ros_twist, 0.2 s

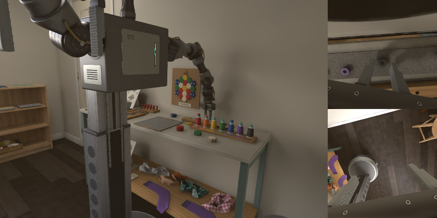R 426 -467 1249, 0 0 -100, 0 -100 0, 110. L 87 755 834, 2 8 -100, 95 -31 0, 34. Base. Camera 721 -604 1226, -60 77 -22, 79 62 2

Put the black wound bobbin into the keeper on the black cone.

right_twist: {linear: {x: 0.000, y: 0.000, z: 0.000}, angular: {x: 0.00, y: 0.00, z: 0.00}}
right_gripper: {position: 0.110}
left_twist: {linear: {x: 0.002, y: 0.001, z: -0.048}, angular: {x: 0.00, y: 0.00, z: 0.00}}
left_gripper: {position: 0.034}
cmd_vel: {linear: {x: 0.000, y: 0.000}, angular: {z: 0.00}}
